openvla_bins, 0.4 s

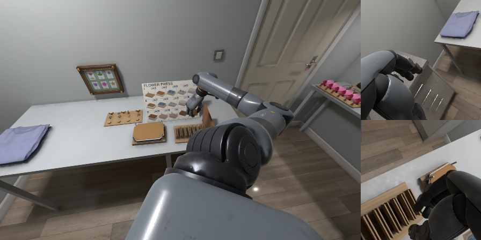R 90 -45 830, 15 48 87, -85 50 -13, 21, tips 17 29 123, 25 66 124, 6 66 124, -13 40 66. L -475 193 81, 0 71 70, 94 24 -25, 96, tips 17 13 122, 29 -106 123, 6 -107 125, -18 -107 121. Base. Head -70 45. Camera 772, 0 -71 -70

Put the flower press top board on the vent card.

176 122 145 99 144 177 54 128 128 128 128 128 128 128 128 128 128 128 128 128 128 128 128 128 128 255 128 128 128 128 128 128 128 128 128 128 128 128 128 128 128 128 128
